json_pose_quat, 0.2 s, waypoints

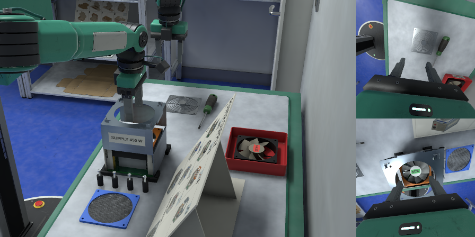R 505 -131 181, 1 0 -100, 0 -100 0, 72. L 525 189 199, 0 0 -100, 100 0 0, 58. Base. Camera 859 -1146 795, -19 84 -52, 98 22 0
{"right": {"position": [0.505, -0.131, 0.181], "rotation": [0.001, 1.000, 0.002, 0.003], "gripper": 0.072}, "left": {"position": [0.525, 0.189, 0.199], "rotation": [0.000, -0.705, -0.709, 0.000], "gripper": 0.058}, "base": [0.000, 0.000, 0.000]}

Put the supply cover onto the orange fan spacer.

{"right": {"position": [0.504, -0.130, 0.179], "gripper": 0.076}, "left": {"position": [0.525, 0.190, 0.199]}}
